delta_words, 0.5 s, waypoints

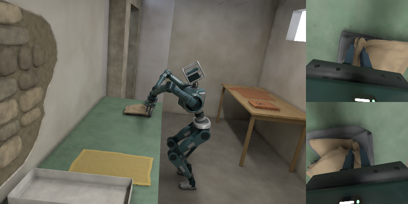R 47 823 2342, -20 98 1, 98 20 -6, 17. L 25 822 2144, -20 98 1, -98 -20 6, 17. Base. Camera 866, 3 31 95, 100 -10 0

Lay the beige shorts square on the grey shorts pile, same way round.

R left 4 down 1 tipright 1 close 6 L left 4 down 1 tipright 1 close 6 B501500500
